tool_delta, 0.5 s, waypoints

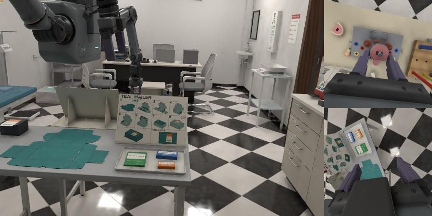R -152 99 984, 17 97 16, -21 19 -96, 94. L -174 499 2054, 2 96 29, 100 0 -7, 46. Base. Camera 681, 1 28 96, 100 -4 0

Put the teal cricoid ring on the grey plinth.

R500500500 L483500563500500500490 B500500500
